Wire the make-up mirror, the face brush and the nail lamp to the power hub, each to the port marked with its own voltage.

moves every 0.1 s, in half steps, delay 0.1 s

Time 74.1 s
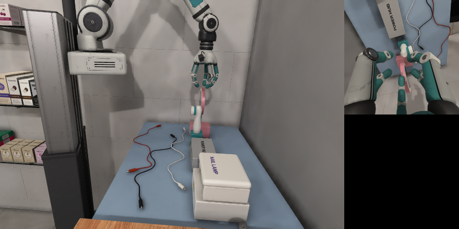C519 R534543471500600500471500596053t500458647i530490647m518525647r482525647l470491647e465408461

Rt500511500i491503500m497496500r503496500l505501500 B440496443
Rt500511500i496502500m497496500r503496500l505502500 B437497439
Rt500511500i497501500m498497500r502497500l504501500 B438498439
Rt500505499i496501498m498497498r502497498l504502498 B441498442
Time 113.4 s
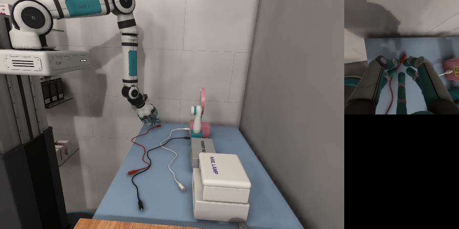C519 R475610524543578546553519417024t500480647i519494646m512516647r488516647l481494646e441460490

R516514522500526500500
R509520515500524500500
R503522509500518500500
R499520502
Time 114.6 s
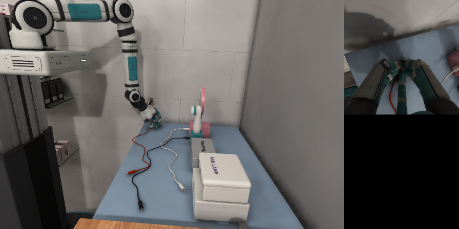C519 R480618529551578536535519408011t500487646i513496646m508511646r493512646l487495646e437468497

Rt500502499i497501499m497497498r501496499l502502499
Rt500504499i495502498m496495498r502494498l505503498
hold
R498498499m496495497
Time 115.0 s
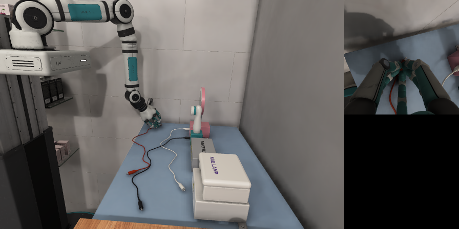C519 R480618529551578536535519408007t500488645i511496645m507509645r494510645l488494645e437469497

R498494499
R498486499
R498476499
R500468496500502500500
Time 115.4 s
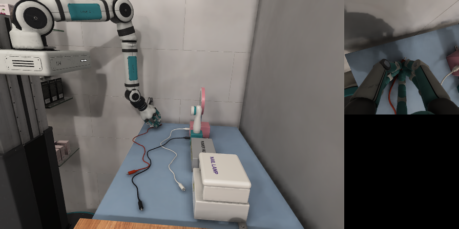C519 R480617529551578536535519408006t500489645i510496645m506508645r494510645l488494645e437468497

R517466480500504500500
R537462462501508498500
R543468433501514498500
R542474413501520498500
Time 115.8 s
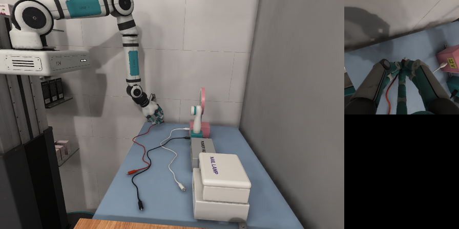C519 R485610524553578534531519407006t500489645i510496645m506508645r494510645l488494645e438461493

R536482400500522500500
R531486396500522500500
R526492393499524497500
R525496395499524497500
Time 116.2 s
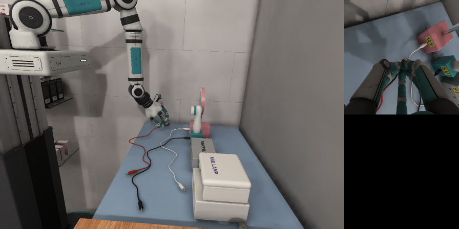C519 R493607502558577525516520403006t500489645i510496645m506508645r494510645l488494645e445457481

R523498394501524498500
R523500394500524500500
R524502392498524499500
R525504395499524497500
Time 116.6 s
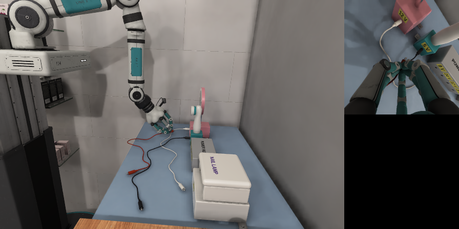C519 R499607479562577515498520402006t500489645i510496645m506508645r494510645l488494645e451457469

R525506395499524497500
R528508397498524499500
R531510404500522500500
R534512415501520498500
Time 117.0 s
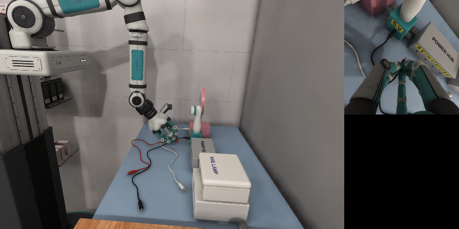C519 R505609457564576504482520404006t500489645i510496645m506508645r494510645l488494645e456459455

R533510433499514497500
R530510453498510499500
R523508475
R518504488500504500500
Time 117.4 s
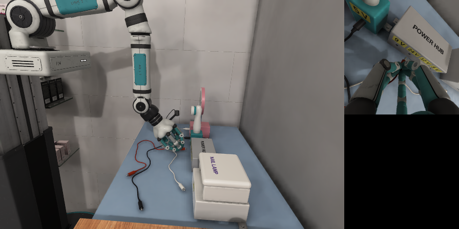C519 R512611444565576497473520406006t500489645i510496645m506508645r494510645l488494645e459462445

hold
R501498498
hold
hold
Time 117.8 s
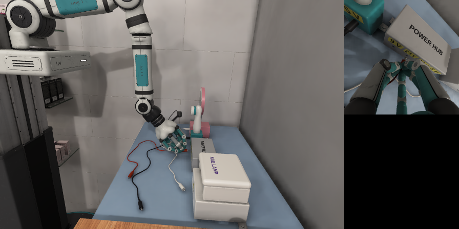C519 R514612444565576497472520406006t500489645i510496645m506508645r494510645l488494645e459463444

hold
R501500498
R503502499
R506502499
R506500499
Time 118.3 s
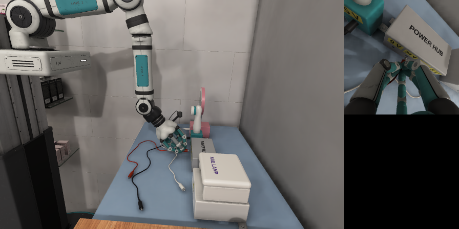C519 R515612444565576497472520406006t500489645i510496645m506508645r494510645l488494645e459464444

R507498497
R507496497
R508496498
R510496499
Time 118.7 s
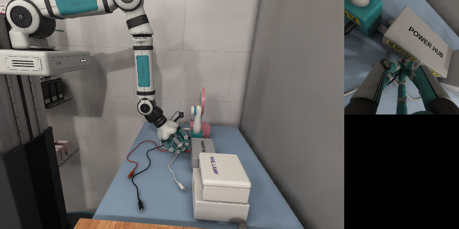C519 R516612444565576497472520406006t500489645i510496645m506508645r494510645l488494645e459464444

R508496498
hold
hold
R508496498500500496500t500501500i499501499m499498499r502497498l503502499
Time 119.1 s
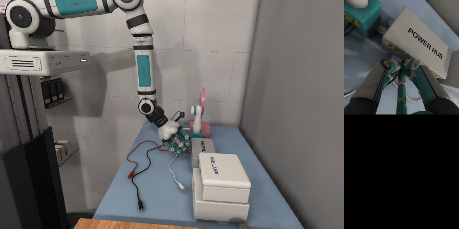C519 R517612444564576497472520406007t500489645i510496645m506508645r493511646l488495646e459464444

R514494497500500493500
R517492496499500490500
R519492496499500487500i498501499r503496498
R521492497500500486500t500501499
